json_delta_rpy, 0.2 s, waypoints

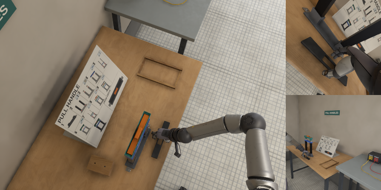R 485 -216 21, -1 0 -100, 95 30 0, 51, tips 12 7 104, 20 71 105, 5 71 105, -8 34 55. Base. Camera 386 81 1349, 22 -30 -93, -78 -62 1

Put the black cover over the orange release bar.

{"arm": {"position": {"x": 0.7, "y": 0.3, "z": -8.8}, "rotation": {"roll": 0.0, "pitch": -0.1, "yaw": 0.0}, "thumb": {"thumb_x": 0.0, "thumb_y": -0.1, "thumb_z": 0.0}, "index": {"index_x": 0.1, "index_y": 0.2, "index_z": 0.0}, "middle": {"middle_x": 0.1, "middle_y": -0.2, "middle_z": -0.1}, "ring": {"ring_x": 0.0, "ring_y": 0.0, "ring_z": -0.1}}, "base": {"forward": 0.1, "left": -0.1, "turn_left": 0.0}}
